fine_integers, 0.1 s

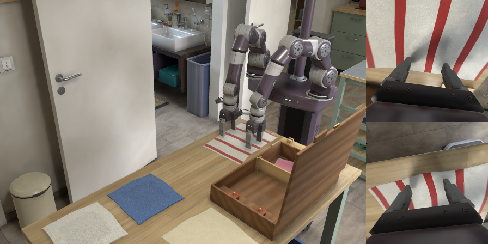R 429 -87 28, 1 0 -100, -100 -1 -1, 81. L 425 72 26, 1 0 -100, -100 -1 -1, 78. Base. Camera 1729 918 953, -61 -63 -47, -72 70 0
42884,-8703,2809,-22257,22021,-75,8100,42548,7225,2578,-22303,22054,-125,7828,0,0,0

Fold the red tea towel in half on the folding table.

42891,-8738,2621,-22261,22025,-68,8100,42555,7188,2291,-22309,22057,-118,7828,2,-15,0
